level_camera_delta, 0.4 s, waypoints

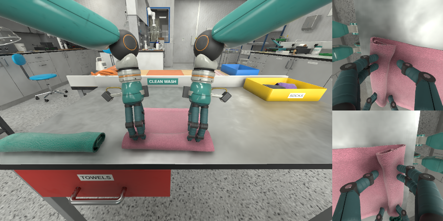R 80 232 272, -11 96 -25, -3 -26 -97, 40, tips 0 -29 146, 12 28 147, -12 28 147. L -78 231 277, 12 96 -25, -4 26 97, 40, tips 0 29 145, 12 -28 146, -12 -28 147. Base. Head 0 30. Camera 1064, 0 50 87, 100 0 0

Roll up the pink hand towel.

R499500513522496500501t500500500i500500500m500500500 L501500512521504500501t500500500i500500500m500500500 B500500500
